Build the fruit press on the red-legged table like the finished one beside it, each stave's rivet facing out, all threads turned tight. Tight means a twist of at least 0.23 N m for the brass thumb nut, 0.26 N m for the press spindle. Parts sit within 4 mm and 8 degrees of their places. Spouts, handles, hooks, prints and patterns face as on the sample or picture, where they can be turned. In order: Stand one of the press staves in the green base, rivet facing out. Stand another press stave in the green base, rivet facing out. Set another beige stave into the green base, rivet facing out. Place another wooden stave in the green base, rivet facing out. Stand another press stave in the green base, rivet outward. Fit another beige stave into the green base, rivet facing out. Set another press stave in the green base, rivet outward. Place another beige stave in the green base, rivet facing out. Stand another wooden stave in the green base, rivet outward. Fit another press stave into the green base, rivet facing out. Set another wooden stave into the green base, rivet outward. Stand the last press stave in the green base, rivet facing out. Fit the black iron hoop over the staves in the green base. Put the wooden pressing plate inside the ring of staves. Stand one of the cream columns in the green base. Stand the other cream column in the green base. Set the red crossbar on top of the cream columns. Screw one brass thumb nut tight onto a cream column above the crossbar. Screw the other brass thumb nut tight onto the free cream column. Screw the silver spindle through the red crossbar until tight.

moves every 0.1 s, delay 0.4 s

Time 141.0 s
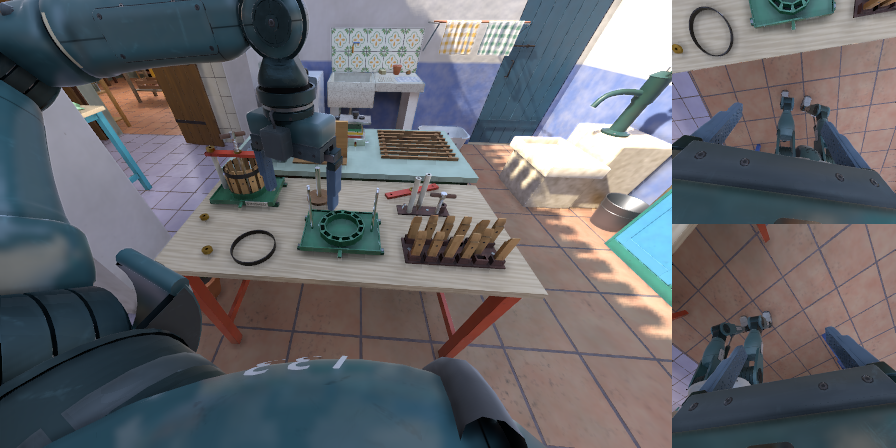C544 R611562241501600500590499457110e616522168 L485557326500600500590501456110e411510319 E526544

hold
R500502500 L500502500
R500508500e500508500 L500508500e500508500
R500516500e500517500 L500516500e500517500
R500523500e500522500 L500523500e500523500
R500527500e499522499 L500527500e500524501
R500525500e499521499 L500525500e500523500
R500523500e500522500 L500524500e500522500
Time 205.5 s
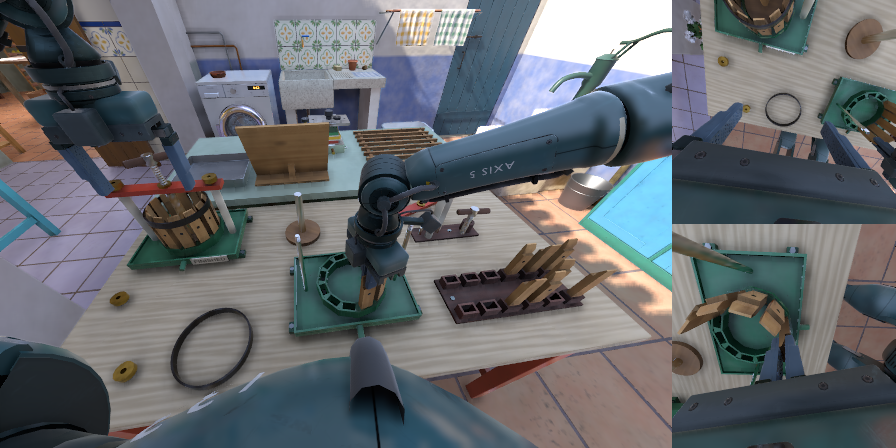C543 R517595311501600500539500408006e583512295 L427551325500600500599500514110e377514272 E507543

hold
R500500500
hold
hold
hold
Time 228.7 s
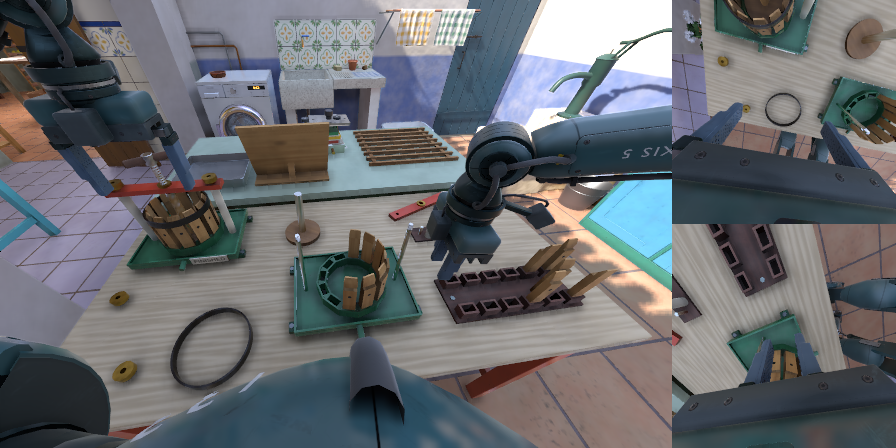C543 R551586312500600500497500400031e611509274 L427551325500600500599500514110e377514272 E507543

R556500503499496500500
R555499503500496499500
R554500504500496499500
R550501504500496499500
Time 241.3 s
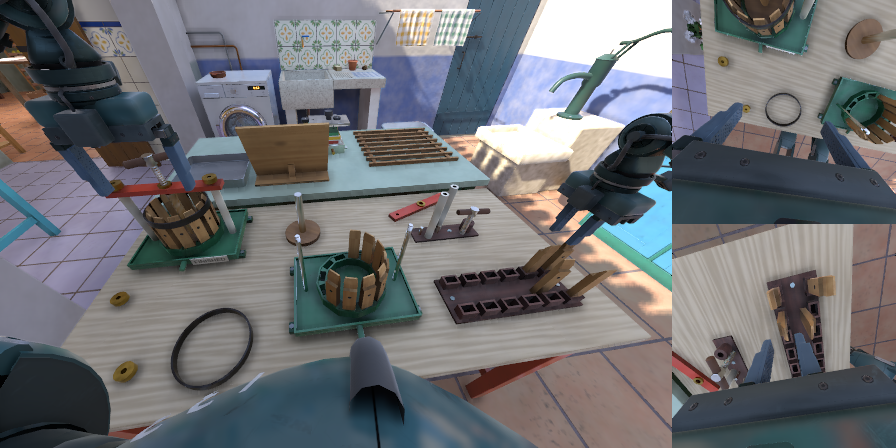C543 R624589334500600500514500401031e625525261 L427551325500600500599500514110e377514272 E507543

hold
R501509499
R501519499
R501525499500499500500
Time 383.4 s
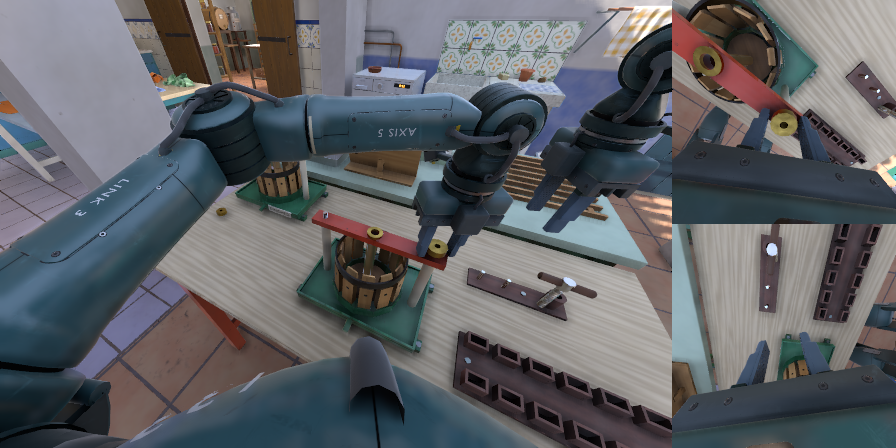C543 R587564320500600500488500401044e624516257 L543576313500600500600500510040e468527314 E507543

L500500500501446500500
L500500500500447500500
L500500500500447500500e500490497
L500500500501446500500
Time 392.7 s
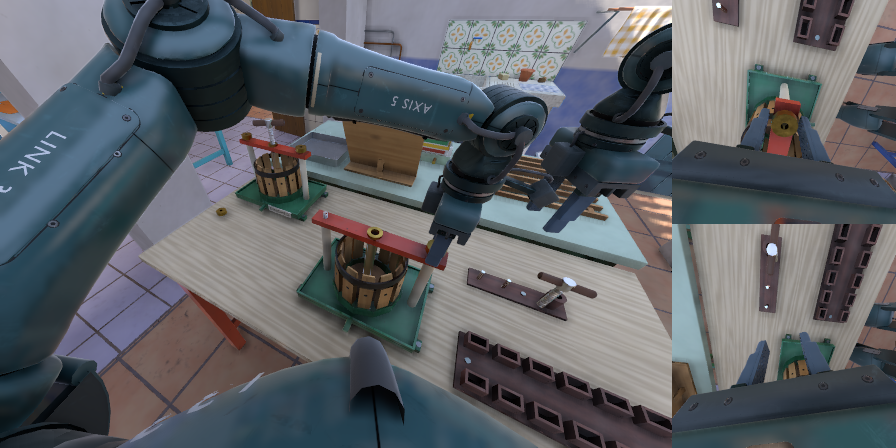C543 R587564320500600500488500401044e624516257 L544576313500600500450500413040e470508307 E507543

hold
hold
L500500501500512500500
L500500501499533500500
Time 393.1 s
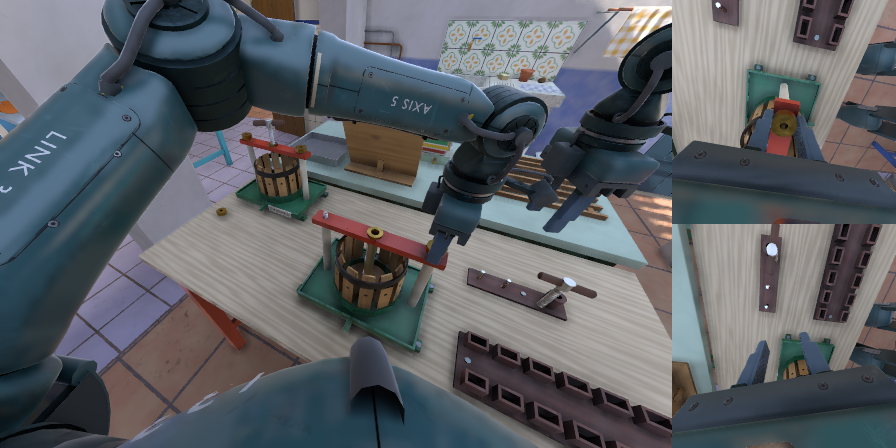C543 R587563320500600500488500401044e624516257 L544576313500600500450500413030e470508307 E507543

L500500501499548500500
L500500501499553500500
L500500501499554500500
L500500501498554500500
L500500501498554500500
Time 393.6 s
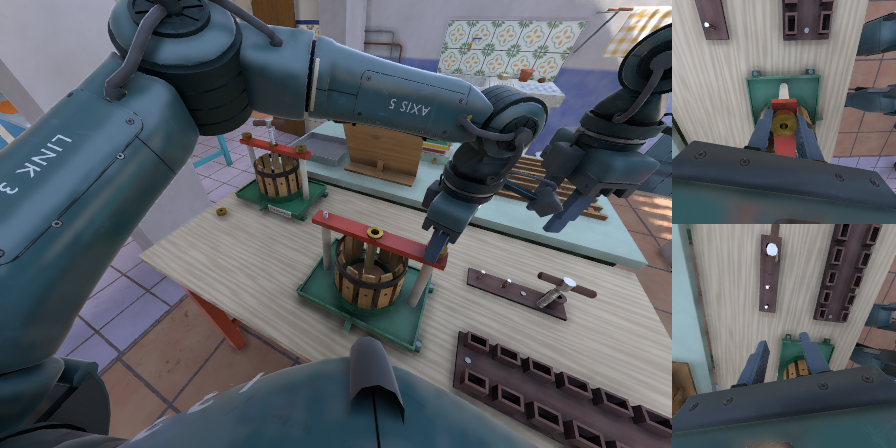C543 R587563320500600500488500401044e624516257 L544576313500600501427500432030e470510308 E507543

L500500501499554501500
L501500501499555501500
L501500501499555501500
L501500501499554500500
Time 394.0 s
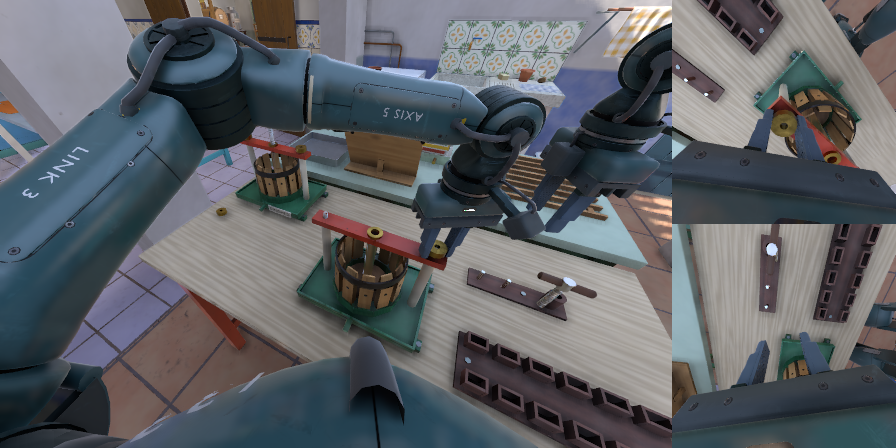C543 R587563320500600500488500401044e624516257 L544576313500600501400500493030e469514311 E507543

L501500501499554500500
L501500501499554500500
L501500501499554500500
L501500501499555500500
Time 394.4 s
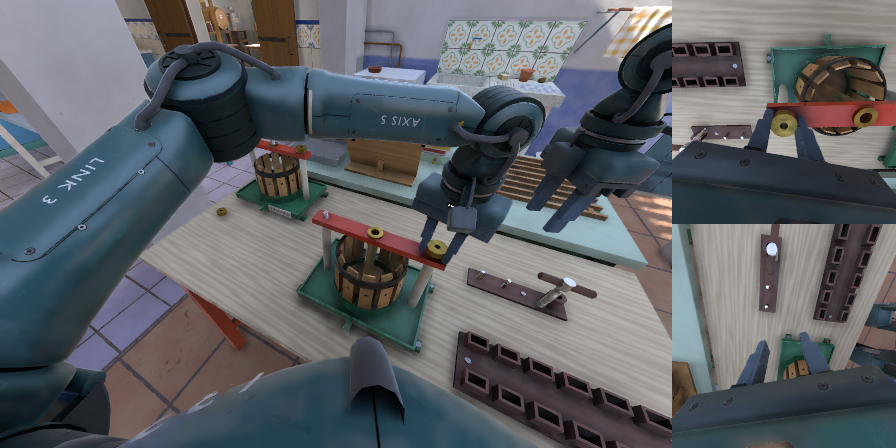C543 R587563320501600500488500401044e625516257 L544577313500600500432500573030e468519312 E507543

L501500500499555500500
L501500500499554500500
L501500500498554500500
L501500500498554501500
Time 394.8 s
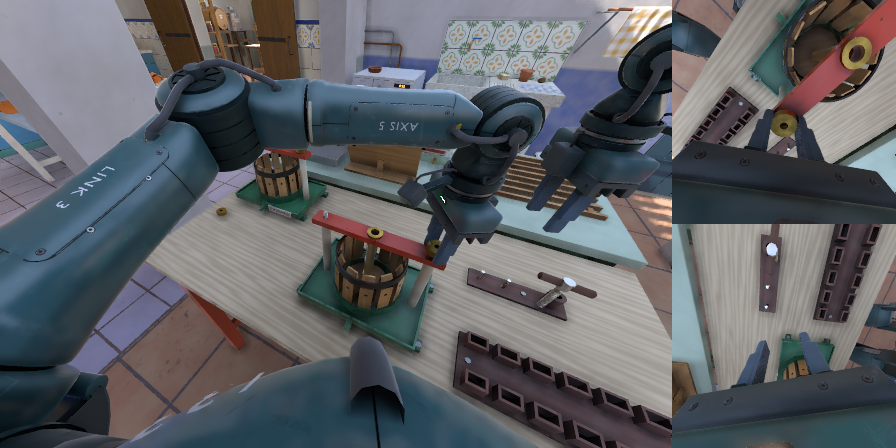C543 R587563320500600500488500401044e624516257 L543577313500600501503499600030e468522313 E507543

L501500500498555501500
L501500500498555501500
L501500500498554501500
L501500500499554501500
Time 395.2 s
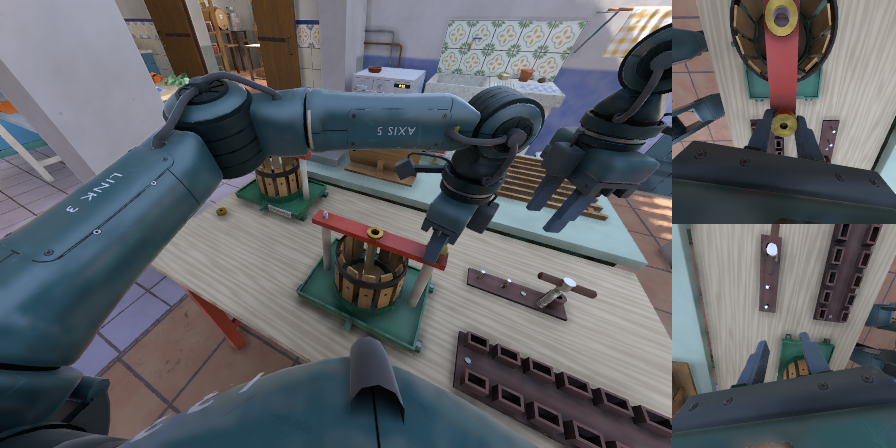C543 R587563320501600500488500401044e624516257 L543577313501600501573499568030e468525314 E507543

L500500500499555501500
L500500500499555501500
L500500500499554501500
L500500500499554501500
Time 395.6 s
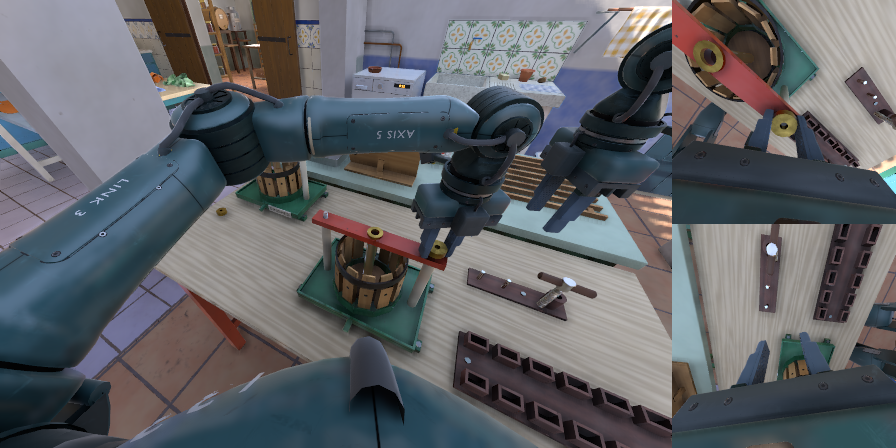C543 R587563320501600500488500401044e624516257 L544577313501600501600499497030e468527314 E507543

L500500500499554502500
L500500500499542502510
L500500500499521501500
hold
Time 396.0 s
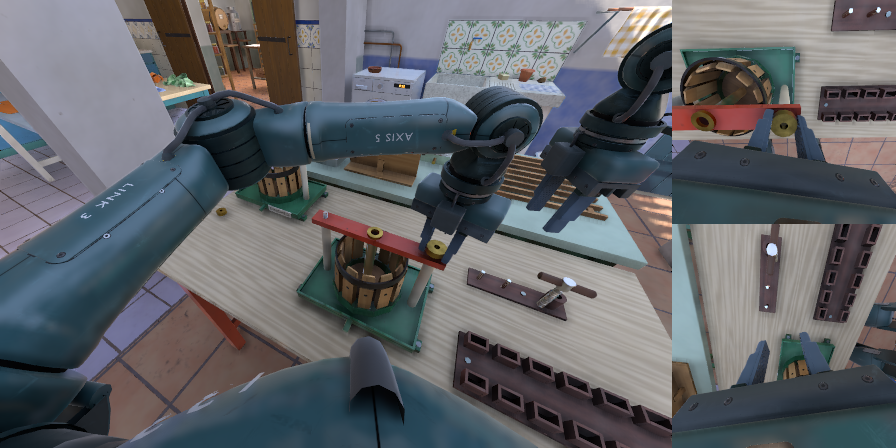C543 R587563320500600500488500401044e624516257 L544577313501600501568500427030e468529315 E507543

hold
L500500500501488501500
L500500500501467500500
L500500500501452500500
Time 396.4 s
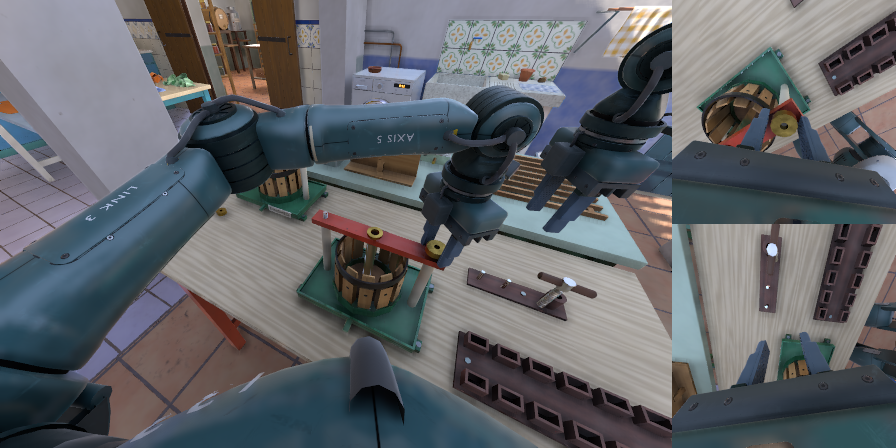C543 R587564320500600500488500401044e624516257 L544577313500600500526500403040e469531315 E507543

L500500500500447500500
L500500500500447500500
L500500500501447500500
L500500500501446500500
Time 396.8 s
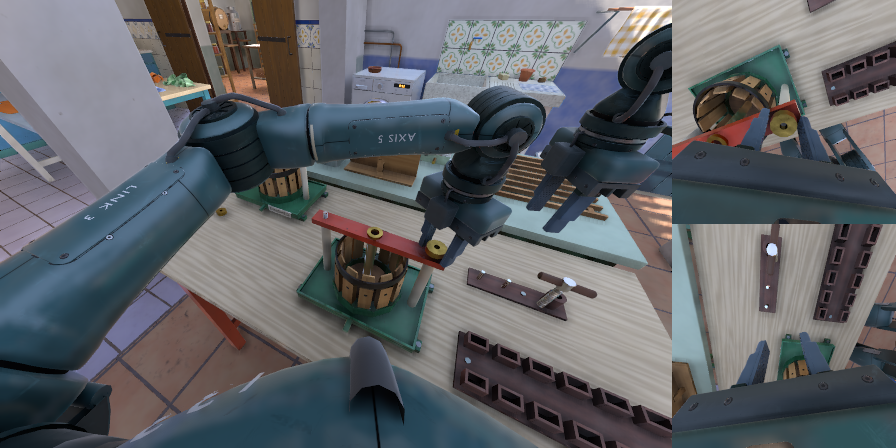C543 R587564320500600500488500401044e624516257 L544577313500600500554500416040e469530315 E507543

L500500500501446500500
L500500500500446500500
L500500500500447500500
L500500500501447500500e499490498
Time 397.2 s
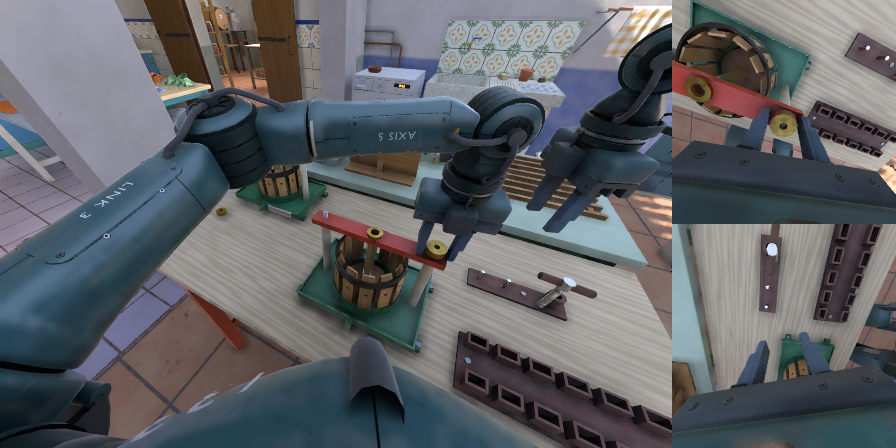C543 R587564320500600500488500401044e624516257 L544577313500600500598500478040e469529314 E507543

L500500500501446500500
L500499500501446500500
L500500500501446500500
L500500500501446500500
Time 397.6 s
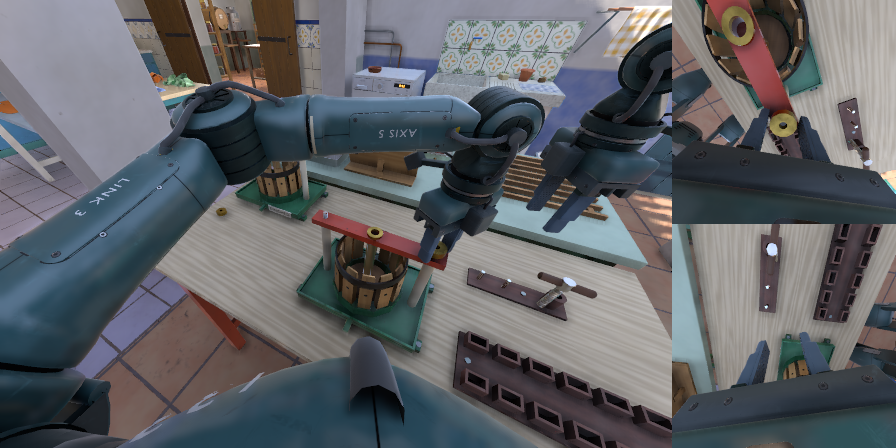C543 R587564320500600500488500401044e624516257 L544577313500600500589500545040e469527314 E507543

L500500500501447500500
L500500500500447500500
L500500500500446500500
L500500500501446500500
